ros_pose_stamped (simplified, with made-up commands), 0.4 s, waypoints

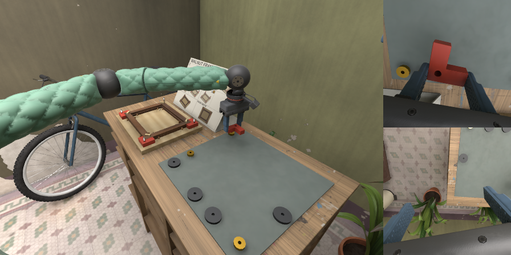R 678 -419 483, 0 0 -100, 0 100 0, 110. L 886 -38 99, 1 0 -100, -92 40 -1, 55. Base. Camera 284 -330 519, 64 55 -54, 64 -77 -3
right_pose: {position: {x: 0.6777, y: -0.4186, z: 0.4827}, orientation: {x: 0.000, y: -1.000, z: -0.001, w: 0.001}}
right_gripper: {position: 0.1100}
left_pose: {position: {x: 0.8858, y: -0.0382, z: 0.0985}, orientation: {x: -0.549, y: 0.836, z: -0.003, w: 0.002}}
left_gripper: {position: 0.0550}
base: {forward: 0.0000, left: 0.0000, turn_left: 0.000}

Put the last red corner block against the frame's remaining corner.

right_pose: {position: {x: 0.6776, y: -0.4190, z: 0.4827}, orientation: {x: 0.000, y: -1.000, z: 0.000, w: 0.001}}
left_pose: {position: {x: 0.9030, y: 0.1153, z: 0.0986}, orientation: {x: -0.567, y: 0.824, z: 0.000, w: 0.002}}
left_gripper: {position: 0.0450}
base: {forward: 0.0001, left: 0.0001, turn_left: 0.000}
